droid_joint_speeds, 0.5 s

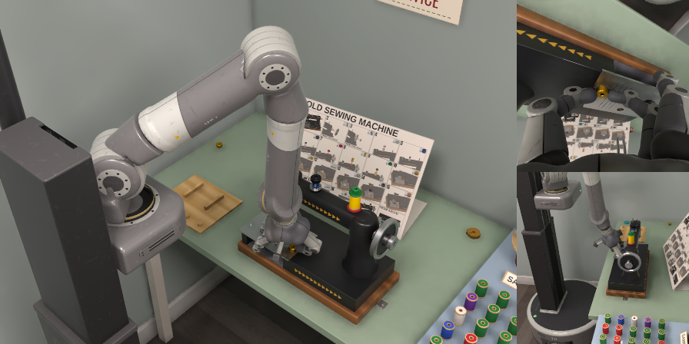R joints 46 49 12 133 -35 -19 -106, 439 -157 88, 35 14 -93, -35 94 0, 16, tips 0 -21 158, 30 94 177, 0 17 160, -30 94 177. Torso joints 864. Base. Camera -517 -943 1321, 57 54 -62, 67 -74 -2

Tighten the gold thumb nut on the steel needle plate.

[0.00, 0.00, 0.00, 0.00, 0.00, 0.00, 0.00, 0.84, 0.000, -0.019, 0.003, 0.000, 0.004, -0.002, 0.000, 0.026, 0.006, 0.000, 0.003, -0.001, 0.000, 0.000, 0.000, 0.000]
